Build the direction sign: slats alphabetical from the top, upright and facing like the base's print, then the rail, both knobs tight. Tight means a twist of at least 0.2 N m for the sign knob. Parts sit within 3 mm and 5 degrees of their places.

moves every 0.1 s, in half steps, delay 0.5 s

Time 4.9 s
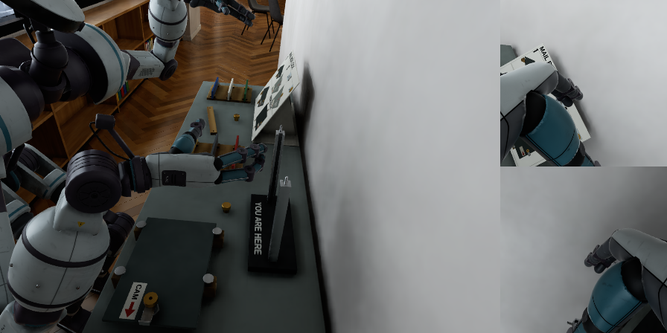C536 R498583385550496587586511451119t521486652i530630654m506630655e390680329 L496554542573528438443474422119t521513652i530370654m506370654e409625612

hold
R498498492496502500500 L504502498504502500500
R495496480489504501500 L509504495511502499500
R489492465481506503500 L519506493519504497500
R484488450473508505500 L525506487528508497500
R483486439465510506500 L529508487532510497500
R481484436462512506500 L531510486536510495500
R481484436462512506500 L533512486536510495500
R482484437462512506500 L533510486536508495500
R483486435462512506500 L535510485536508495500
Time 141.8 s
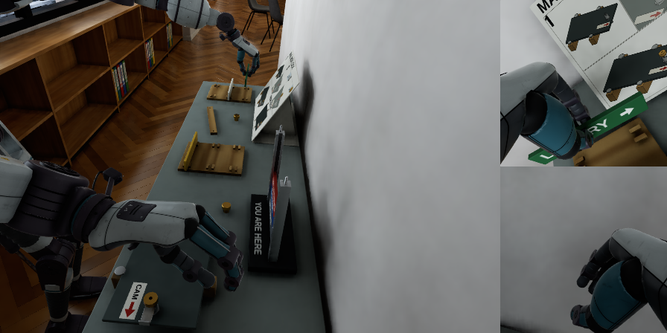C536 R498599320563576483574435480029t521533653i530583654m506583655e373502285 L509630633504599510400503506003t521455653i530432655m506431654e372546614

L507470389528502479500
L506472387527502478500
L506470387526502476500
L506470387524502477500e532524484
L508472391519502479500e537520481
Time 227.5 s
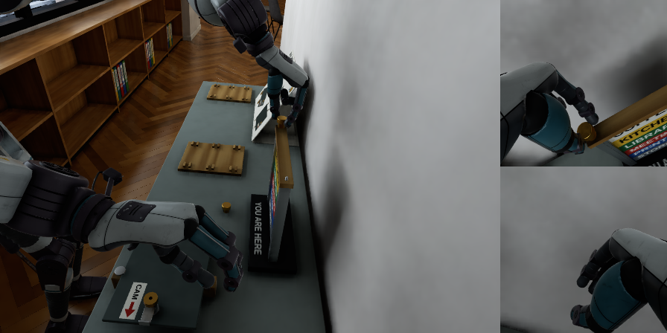C536 R498599320562576483574435480029t521533653i530583654m506583655e373502285 L530591430500600500400500503001t503458654i541429656m509445588e445521532

Lt505493499i496507499
Lt503488498i500512498
Lt499489498i501512498
Li502511498
Lt498490498i504511497
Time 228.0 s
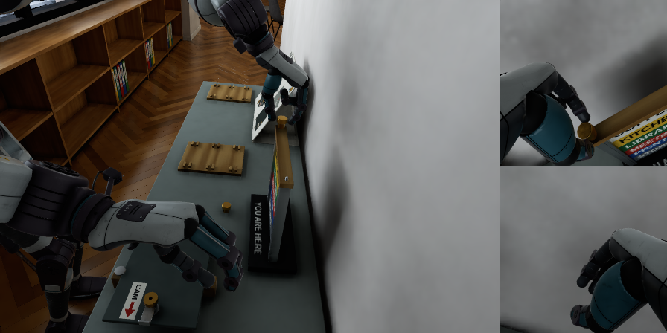C536 R498599320562576483574435480029t521533653i530583654m506583655e373502285 L530591430500600500400500503016t518468654i526419655m509445588e445521532

Lt497489498i505511497
Lt496488498i505512497
Lt496487498i505513497
Lt496486498i504513497
Lt498486499i503514497
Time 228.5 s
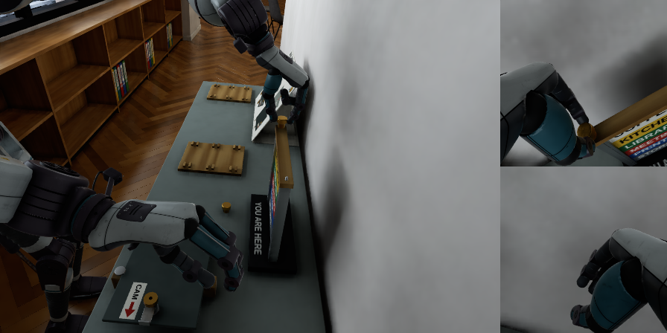C536 R498599320562576483574435480029t521533653i530583654m506583655e373502285 L530591430500600500400500503010t519464653i525423656m509445588e445521532

Lt500486499i501514497
Lt496496500i503504500
Lt496500500i504500500
Lt495502499i504498499
Lt499504499i501496499
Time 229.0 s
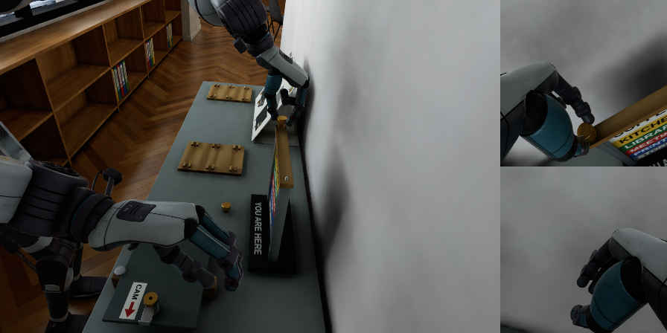C536 R498599319562576483574435480029t521533653i530583654m506583655e373502285 L530591430500600500400500503003t509459654i535427656m509445588e445521532

Lt505508500i495493500
L500500500t513510500i488491500
Lt516508500i485493500
Lt512503500i488498500
Lt507496499i495504499
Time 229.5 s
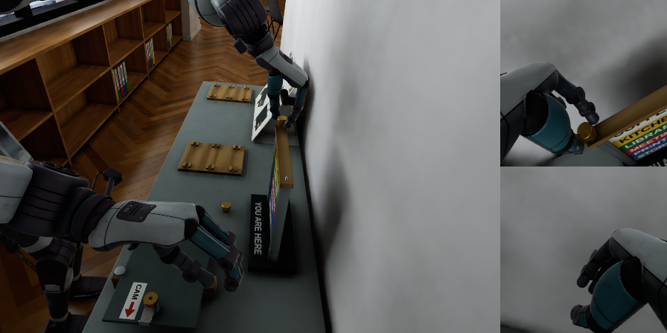C536 R498599320562576483574435480029t521533653i530583654m506583655e373502285 L530591430500600500400500503001t502458653i541428655m509445588e445521532

Lt503490498i499510498
Lt502488498i501512498
Lt499489499i501511498
Lt498490499i503511498
Lt497489498i504511497
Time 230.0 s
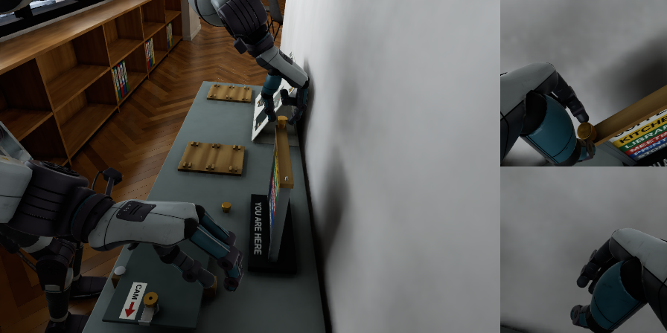C536 R498599320562576483574435480029t521533653i530583654m506583655e373502285 L530591430500600500400500503013t521466653i524420655m509445588e445521532

Lt496488498i505512497
Lt495487498i505513497
Lt496486498i505514497
Lt498486498i504514497
Lt499486499i502514497
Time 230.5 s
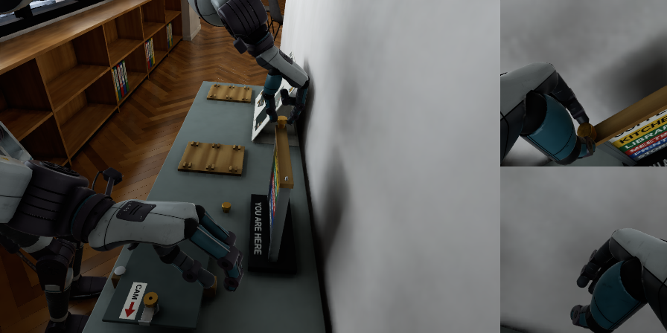C536 R498599320562576483574435480029t521533653i530583654m506583655e373502285 L530591430500600500400500503009t519464654i526423656m509445588e445521532

hold
Lt496498500i503502500
Lt495501499i504499499
Lt496503499i503497499
Lt502507500i498494500
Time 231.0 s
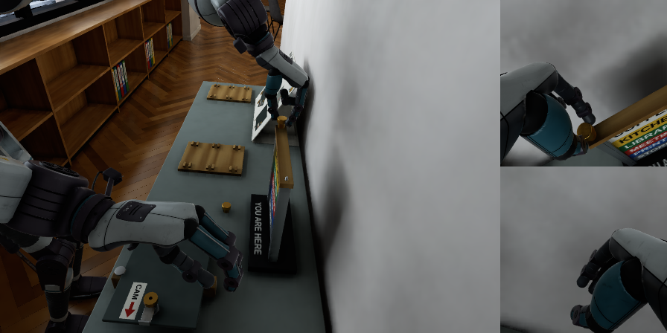C536 R498599319562576483574435480029t521533653i530583654m506583655e373502285 L530591430500600500400500503001t508458654i537429656m509445588e445521532

Lt510510500i491491500
Lt516510500i486491500
Lt515505500i487495500
Lt509499500i492501500
Lt504492499i497509499
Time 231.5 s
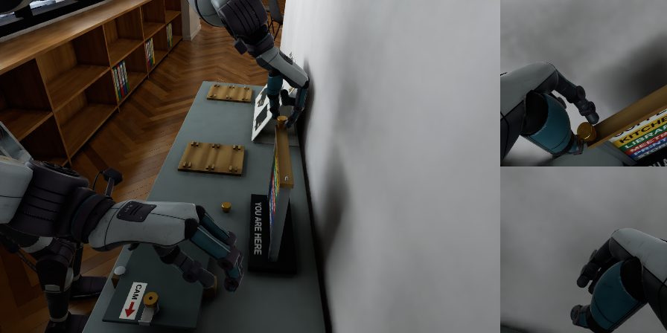C536 R498599320562576483574435480029t521533653i530583654m506583655e373502285 L530591431500600500400500503003t503459653i540427655m509445588e445521532

Lt502488498i500512498
Lt499489498i501512498
Lt498490498i502511497
Lt497489498i503511497
Lt496489498i505511497
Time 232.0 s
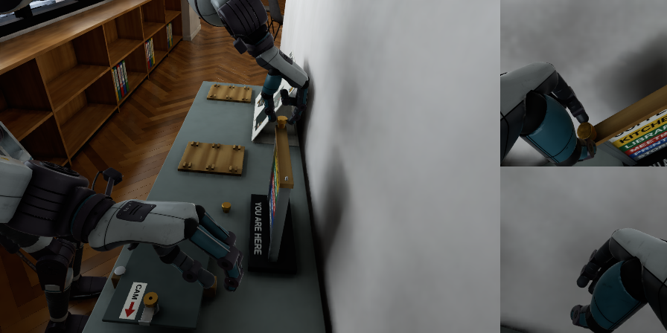C536 R498599320562576483574435480029t521533653i530583654m506583655e373502285 L530591430500600500400500503011t521465653i524422655m509445588e445521532

Lt496487498i506512497
Lt496486498i506513497
Lt496486498i504514497
Lt498486499i502514497
Lt500486499i500514497
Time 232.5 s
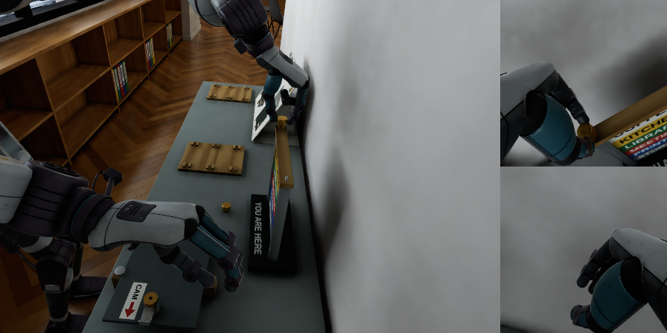C536 R498599319562576483574435480029t521533653i530583654m506583655e373502285 L530591430500600500400500503009t518464654i526423656m509445588e445521532

Lt497497500i503503500
Lt496500499i504500499
Lt496502499i504498499
Lt499505500i500496500
Lt506508500i493492500
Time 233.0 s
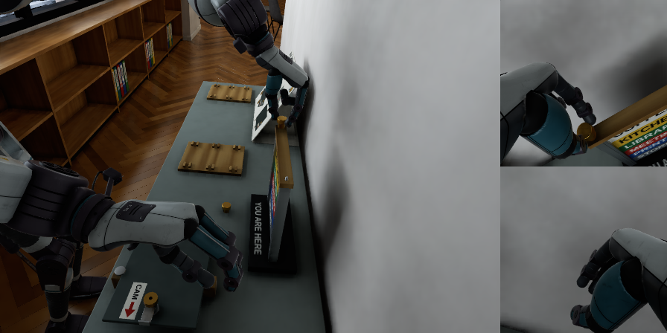C536 R498599319562576483574435480029t521533653i530583654m506583655e373502285 L530591430500600500400500503001t508458654i536429656m509445588e445521532

Lt514510500i487491500
Lt516508500i485493500
Lt511502500i490499500
Lt506495499i496506499
Lt503489498i500511498
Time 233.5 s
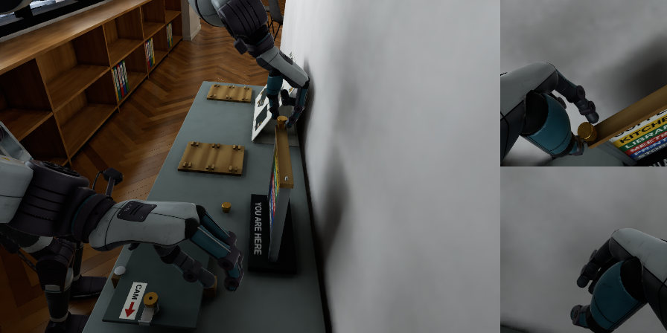C536 R498599320562576483574435480029t521533653i530583654m506583655e373502285 L530591431500600500400500503006t505461653i539425656m509445588e445521532

Lt502488498i501512498
Lt499489498
Lt498489498i503511497
Lt496489498i504511497
Lt495488498i505512497
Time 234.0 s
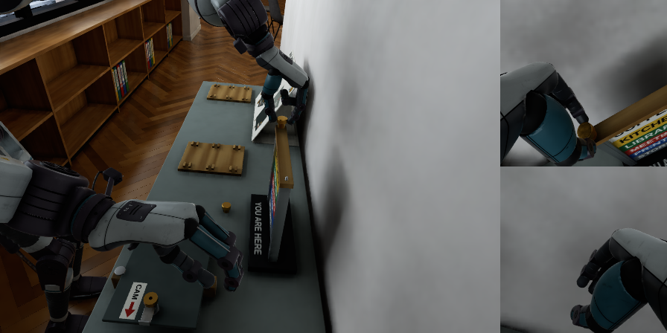C536 R498599320562576483574435480029t521533653i530583654m506583655e373502285 L530591430500600500400500503011t521465653i524422655m509445588e445521532

Lt495487498i505513497
Lt496486498i505513497
Lt498486499i504514497
Lt500486499i502514497
Lt501487499
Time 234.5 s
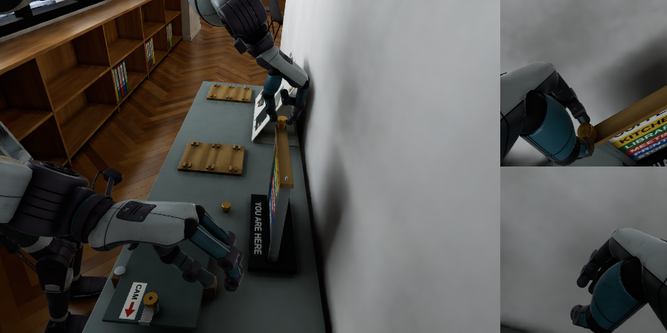C536 R498599319562576483574435480029t521533653i530583654m506583655e373502285 L530591430500600500400500503009t516463653i528423656m509445588e445521532

Lt496499499i503501499
Lt494502499i504498499
Lt497504500i503497500
Lt504507500i497493500
Lt511510500i489491500
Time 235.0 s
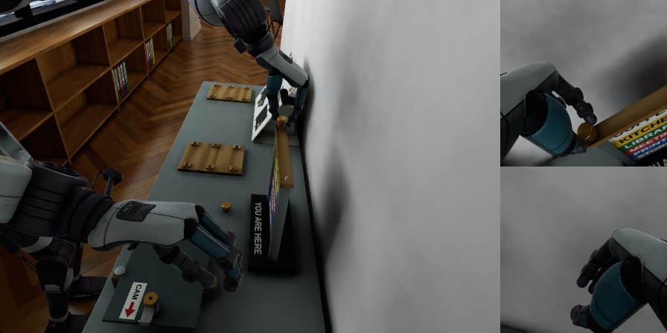C536 R498599319562576483574435480029t521533653i530583654m506583655e373502285 L530591430500600500400500503000t507456654i538430656m509445588e445521532

Lt516509500i485492500
Lt513505500i487496500
Lt508498499i493503499
Lt503491499i498510499
Lt502488498i501513498
